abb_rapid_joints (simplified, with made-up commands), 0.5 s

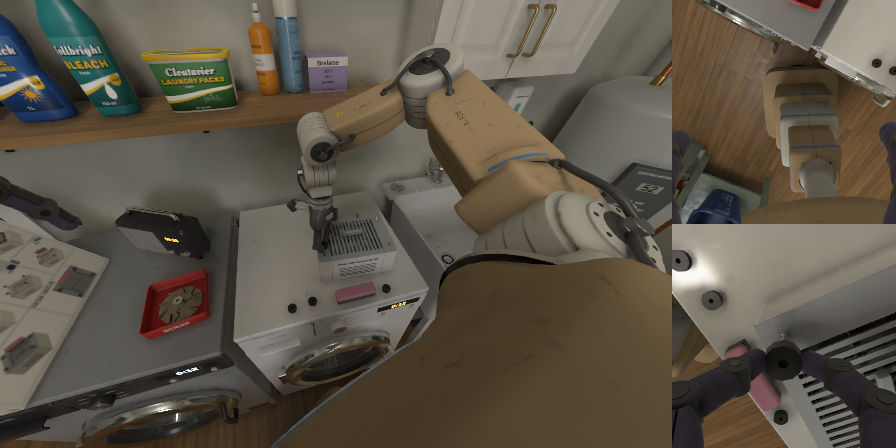R joints 111 40 -127 102 -64 11 -150, 393 -328 165, -1 0 -100, 49 -87 0, 20, tips 0 -19 146, 0 17 146. L joints 156 -10 -146 72 -35 80 -90, 399 95 486, 0 0 -100, 0 -100 0, 126, tips 0 75 146, 0 -74 147. Torso joints 622. Base. Head -45 44. Camera 75 -60 646, 51 -51 -70, -71 -71 0
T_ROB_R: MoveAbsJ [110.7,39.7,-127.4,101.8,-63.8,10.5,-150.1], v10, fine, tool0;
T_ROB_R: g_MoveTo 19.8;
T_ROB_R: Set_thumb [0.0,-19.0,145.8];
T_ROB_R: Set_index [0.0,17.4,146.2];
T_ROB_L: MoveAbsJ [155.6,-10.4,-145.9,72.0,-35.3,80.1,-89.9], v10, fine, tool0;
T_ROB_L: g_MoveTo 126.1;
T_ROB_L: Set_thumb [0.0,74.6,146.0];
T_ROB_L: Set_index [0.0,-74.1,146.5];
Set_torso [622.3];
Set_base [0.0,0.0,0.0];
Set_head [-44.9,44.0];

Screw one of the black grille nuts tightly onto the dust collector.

T_ROB_R: MoveAbsJ [108.2,40.3,-127.9,101.4,-61.7,8.0,-150.7], v40, fine, tool0;
T_ROB_R: g_MoveTo 5.2;
T_ROB_R: Set_thumb [0.0,-6.0,141.0];
T_ROB_R: Set_index [0.0,-1.7,138.2];
T_ROB_L: MoveAbsJ [155.6,-10.4,-145.9,72.0,-35.3,80.2,-89.8], v10, fine, tool0;
